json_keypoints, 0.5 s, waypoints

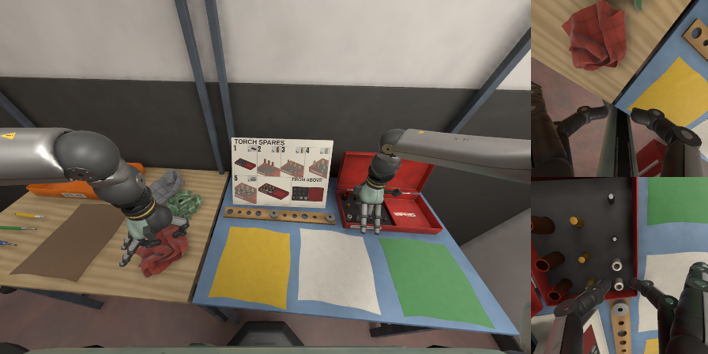R 534 -374 81, -8 -1 -100, -99 7 8, 24, tips 0 -22 145, 23 98 133, 0 20 147, -23 97 134. L 361 274 194, 0 1 -100, 44 -90 -1, 28, tips 0 24 129, 23 -102 129, 0 -22 131, -23 -103 129. Base. Head 0 45. Camera 136 -1 672, 70 0 -71, 0 -100 0
{"right": {"points": [542.9, -372.7, 200.2, 555.7, -375.9, 78.8, 511.5, -372.6, 82.2], "thumb": [0.0, -22.0, 145.3], "index": [23.0, 98.3, 133.0], "middle": [0.0, 20.2, 146.7], "ring": [-23.0, 97.4, 133.8]}, "left": {"points": [361.6, 272.6, 313.9, 372.0, 252.1, 193.7, 350.8, 295.3, 194.1], "thumb": [0.0, 24.0, 128.7], "index": [23.0, -102.3, 129.4], "middle": [0.0, -21.9, 131.0], "ring": [-23.0, -102.7, 129.0]}, "base": [0.0, 0.0, 0.000], "head": [0.000, 0.785]}

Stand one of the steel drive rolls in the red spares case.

{"right": {"points": [546.4, -314.6, 203.9, 562.0, -316.7, 82.8, 516.8, -313.5, 85.4], "thumb": [0.0, -22.8, 145.2], "index": [23.0, 100.6, 130.7], "middle": [0.0, 20.4, 146.8], "ring": [-23.0, 101.8, 129.5]}, "left": {"points": [361.9, 273.1, 313.7, 372.4, 252.5, 193.5, 351.1, 295.8, 193.9], "thumb": [0.0, 24.6, 129.5], "index": [23.0, -102.2, 129.5], "middle": [0.0, -21.8, 131.0], "ring": [-23.0, -103.0, 129.4]}}
